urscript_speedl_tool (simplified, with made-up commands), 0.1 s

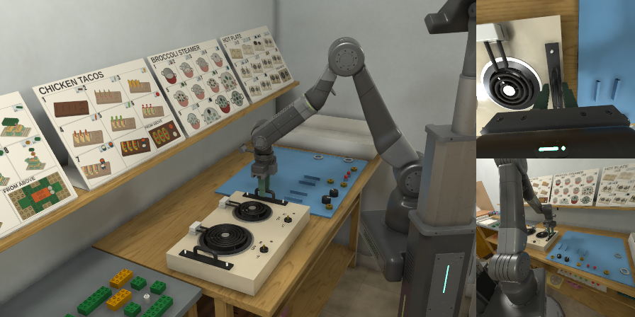R 68 735 1421, 0 100 0, 48 0 88, 26. Base. Camera 830, -1 39 92, 100 3 0

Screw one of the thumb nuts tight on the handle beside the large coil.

speedl(in_tool([-0.001, 0.007, -0.091, 0.00, 0.00, 0.00]), a=5)
rq_move(196)
set_base([0.000, 0.000, 0.00])
